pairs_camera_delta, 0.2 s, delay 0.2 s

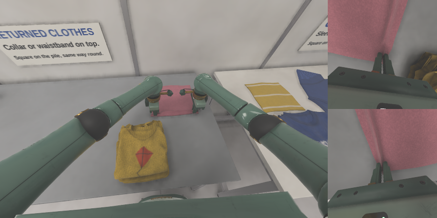R 177 7 718, 0 61 79, -8 -79 61, 7. L -50 21 706, 0 61 79, 7 79 -61, 6. Base. Head -4 52. Camera 585, 0 -62 -79

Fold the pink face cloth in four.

R: position x=+1 y=-1 z=-2 rotation rx=-0.3 ry=+0.2 rz=-0.1 grip=+1 | L: position x=-2 y=-2 z=-1 rotation rx=+0.0 ry=-0.4 rz=+0.3 grip=+1 | base forward=+0 left=+0 turn_left=+0.0
